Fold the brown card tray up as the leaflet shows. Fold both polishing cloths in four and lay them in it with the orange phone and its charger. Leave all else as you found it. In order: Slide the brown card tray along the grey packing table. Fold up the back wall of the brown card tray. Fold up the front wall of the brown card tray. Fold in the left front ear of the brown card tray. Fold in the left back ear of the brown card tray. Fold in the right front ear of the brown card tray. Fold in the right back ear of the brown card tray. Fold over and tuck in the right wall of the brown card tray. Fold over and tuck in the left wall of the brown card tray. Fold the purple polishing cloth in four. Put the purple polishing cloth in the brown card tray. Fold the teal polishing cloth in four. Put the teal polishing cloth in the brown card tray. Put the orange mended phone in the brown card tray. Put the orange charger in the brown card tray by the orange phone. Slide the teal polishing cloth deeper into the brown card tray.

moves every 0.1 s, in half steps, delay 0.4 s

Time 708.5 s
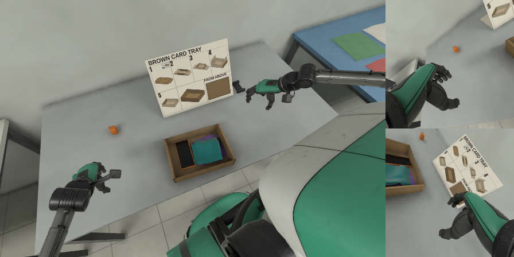C559 R564654376500600500420500560072t515504624i524590625m506590625r490540566l479539560e656584323 L410652303500600500546500411060t515491624i521416625m504416625r487415622l472413609e431586197

hold
hold
hold
hold
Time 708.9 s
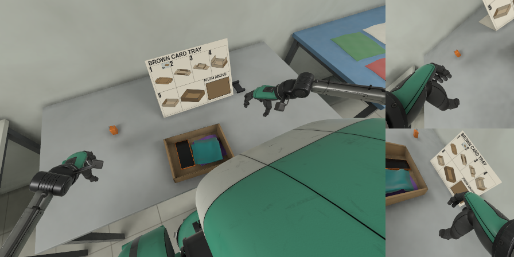C559 R561654371501600500424501565072t515504624i524590625m506590625r490540566l479539560e648584309 L402652310501600500540500408060t515491624i521416625m504416625r487415622l472413609e413586204

hold
hold
hold
hold
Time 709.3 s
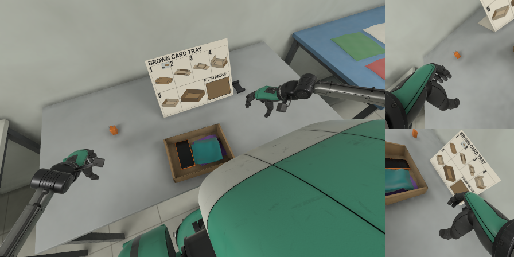C559 R563655371500600500425500566072t515504624i524590625m506590625r490540566l479539560e648584308 L404651310500600500539500408060t515491624i521416625m504416625r487415622l472413609e413586204

hold
Lt500501501i500497501m500499501
Lt500507501i501491501m500494501r500509498l501504500
Lt500514500i502484500m501487501r501532484l503525497
